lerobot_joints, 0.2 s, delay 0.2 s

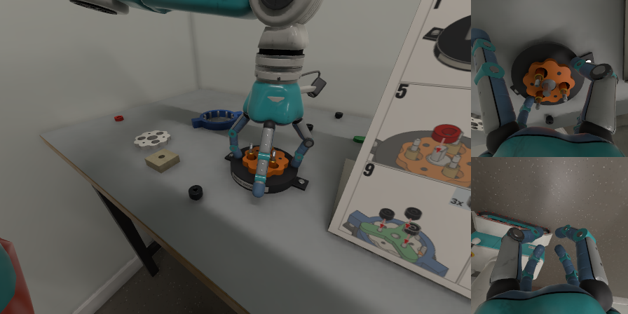R joints -12 51 -101 75 -41 -32 -23, -155 -412 450, -1 0 -100, -89 45 1, 30, tips 0 -22 123, 21 0 123, 0 22 123, -21 0 123. L joints 75 47 -77 116 -100 84 13, 384 146 851, 1 2 -100, 33 -94 -1, 85, tips 0 49 123, 94 0 110, 0 -49 123, -93 0 111. Torso joints 411. Base. Head 34 34. Camera 150 50 1020, 68 47 -57, 56 -83 0
{"right_j1.pos": -11.8, "right_j2.pos": 50.6, "right_j3.pos": -100.7, "right_j4.pos": 74.6, "right_j5.pos": -41.1, "right_j6.pos": -32.5, "right_j7.pos": -23.5, "right_grip.pos": 24, "right_thumb_x.pos": 0.0, "right_thumb_y.pos": -21.9, "right_thumb_z.pos": 123.3, "right_index_x.pos": 21.1, "right_index_y.pos": 0.0, "right_index_z.pos": 122.9, "right_middle_x.pos": 0.0, "right_middle_y.pos": 21.5, "right_middle_z.pos": 123.0, "right_ring_x.pos": -21.1, "right_ring_y.pos": 0.0, "right_ring_z.pos": 122.9, "left_j1.pos": 75.0, "left_j2.pos": 47.0, "left_j3.pos": -77.3, "left_j4.pos": 115.7, "left_j5.pos": -100.3, "left_j6.pos": 83.7, "left_j7.pos": 13.4, "left_grip.pos": 67, "left_thumb_x.pos": 0.0, "left_thumb_y.pos": 49.3, "left_thumb_z.pos": 122.9, "left_index_x.pos": 94.5, "left_index_y.pos": 0.0, "left_index_z.pos": 110.2, "left_middle_x.pos": 0.0, "left_middle_y.pos": -49.1, "left_middle_z.pos": 123.0, "left_ring_x.pos": -92.9, "left_ring_y.pos": 0.0, "left_ring_z.pos": 111.5, "t1.pos": 410.6, "forward.pos": 0.0, "left.pos": 0.0, "turn_left.pos": 0.0, "pan.pos": 34.4, "tilt.pos": 34.4}

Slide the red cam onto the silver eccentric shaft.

{"right_j1.pos": -11.8, "right_j2.pos": 50.6, "right_j3.pos": -100.7, "right_j4.pos": 74.6, "right_j5.pos": -41.1, "right_j6.pos": -32.5, "right_j7.pos": -23.4, "right_grip.pos": 24, "right_thumb_x.pos": 0.0, "right_thumb_y.pos": -22.0, "right_thumb_z.pos": 123.3, "right_index_x.pos": 21.4, "right_index_y.pos": 0.0, "right_index_z.pos": 123.3, "right_middle_x.pos": 0.0, "right_middle_y.pos": 21.4, "right_middle_z.pos": 123.7, "right_ring_x.pos": -21.4, "right_ring_y.pos": 0.0, "right_ring_z.pos": 123.3, "left_j1.pos": 75.5, "left_j2.pos": 47.2, "left_j3.pos": -77.0, "left_j4.pos": 115.8, "left_j5.pos": -99.7, "left_j6.pos": 84.0, "left_j7.pos": 13.4, "left_grip.pos": 58, "left_thumb_x.pos": 0.0, "left_thumb_y.pos": 41.3, "left_thumb_z.pos": 122.9, "left_index_x.pos": 95.7, "left_index_y.pos": 0.0, "left_index_z.pos": 109.1, "left_middle_x.pos": 0.0, "left_middle_y.pos": -41.1, "left_middle_z.pos": 123.0, "left_ring_x.pos": -95.5, "left_ring_y.pos": 0.0, "left_ring_z.pos": 108.5, "t1.pos": 410.6, "forward.pos": -0.2, "left.pos": 0.0, "turn_left.pos": 0.0, "pan.pos": 34.3, "tilt.pos": 34.4}
